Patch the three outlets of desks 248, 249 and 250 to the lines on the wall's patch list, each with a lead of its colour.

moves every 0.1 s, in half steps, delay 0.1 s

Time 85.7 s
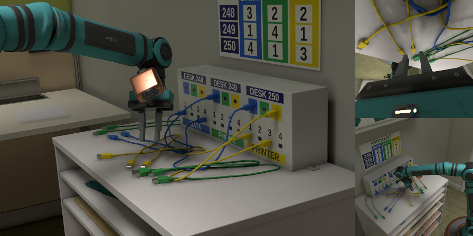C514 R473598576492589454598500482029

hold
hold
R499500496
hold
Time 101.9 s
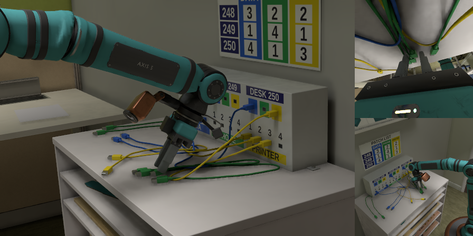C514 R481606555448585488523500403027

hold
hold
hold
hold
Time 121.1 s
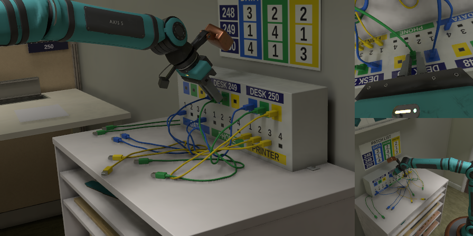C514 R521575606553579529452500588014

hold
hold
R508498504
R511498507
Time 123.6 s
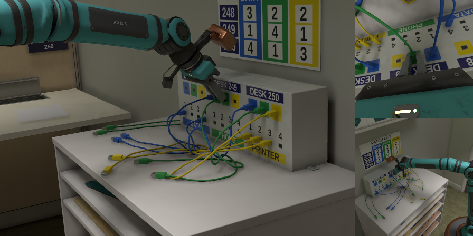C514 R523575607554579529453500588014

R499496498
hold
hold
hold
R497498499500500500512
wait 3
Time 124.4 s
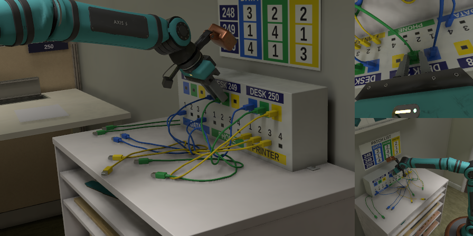C514 R523575607554579529453500588026

R494494496
R481480488
R460462476
R426444459500494500500
R397436444500484500500
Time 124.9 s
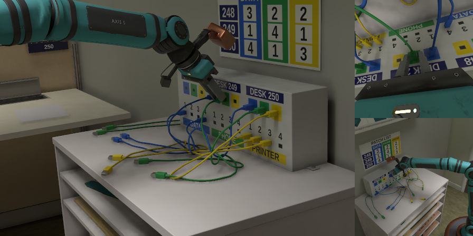C514 R520573606554579529453500588026

R377440432501464502500
R370450428499444503503
R375464430499426503500
R384474438497416503500
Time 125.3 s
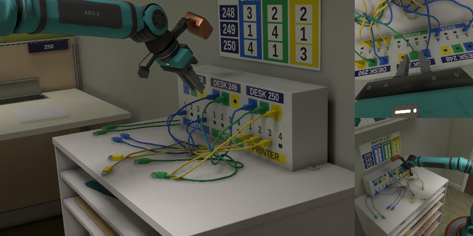C514 R501564595546579540434500575029

R395484444497410503500
R403490450497408503500
R411494453499406503500
R418498455499406503500
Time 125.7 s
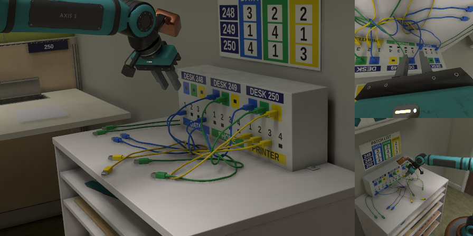C514 R487562588526581553410501543029

R426502459499404503500
R433506462497406503500
R444510467496406501500
R451514471496406501500
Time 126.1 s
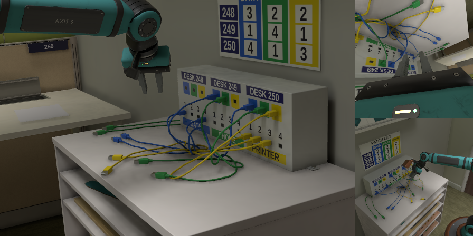C514 R475563581495582557400501491029

R461518476496406501500
R471520479496406501500
R479524482496406499500
R486528486495406498500
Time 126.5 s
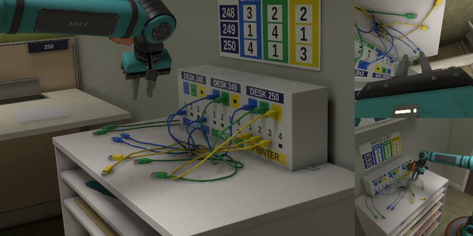C514 R470566578470583547416501446029

R492534490492406495500
R498540494490406489500
R503546497488408485500
R511556500490410484500
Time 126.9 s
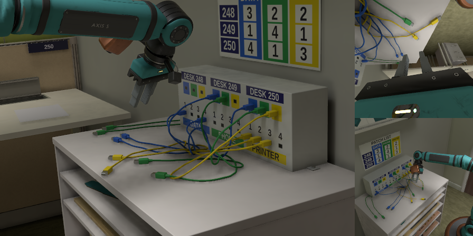C514 R469571577458586529445501416029

R514580503494418489500
R518604508497428497500
R512620510498450507500
R505618509500472513500
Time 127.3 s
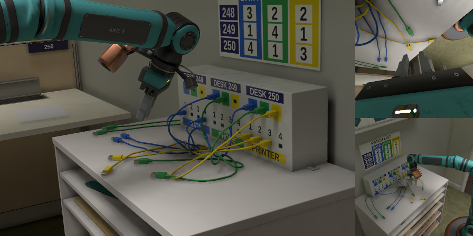C514 R471583577455589508484501401029

R499600504501488515500
R496574501500496513500
R496544499
R496522499
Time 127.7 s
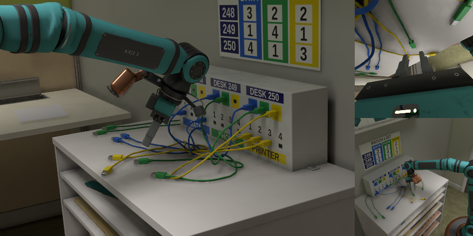C514 R472598578448585504493500400029

hold
hold
hold
hold
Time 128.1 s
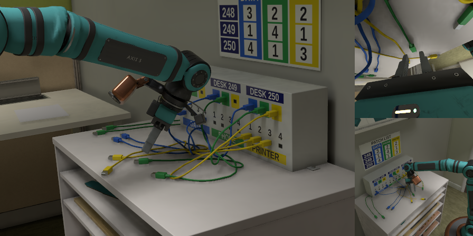C514 R471600578447585503493500400029

hold
R494514500
R490528502501500502500
R487540500
R487540500
R491530499501500502500
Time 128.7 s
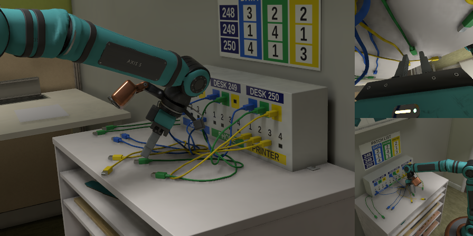C514 R470606579446584504493500400029

R494518500501500502489
hold
hold
hold
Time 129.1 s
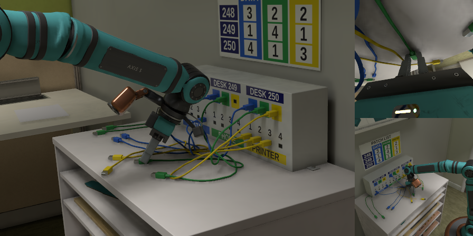C514 R469607579446584504493500400018

R497498499
R496498501500508506500
R497496503501516515500
R497496510504530528500
R500494511507538536500
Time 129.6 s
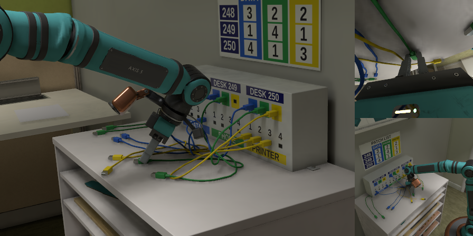C514 R469607579441581508487500401018

R502494512510542541500
R506494511512542538500
R507496508512534532500
R508496505509526524482
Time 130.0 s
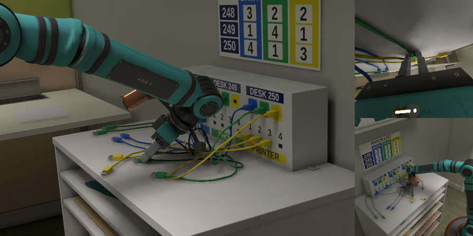C514 R470607581430567525466500406018

R505496502505516515500
hold
hold
R497498499500502500500
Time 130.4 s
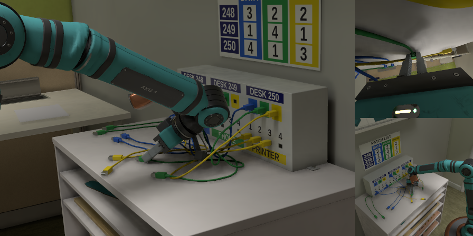C514 R471607582428562531460500408014

hold
hold
hold
R504472499
R509444497
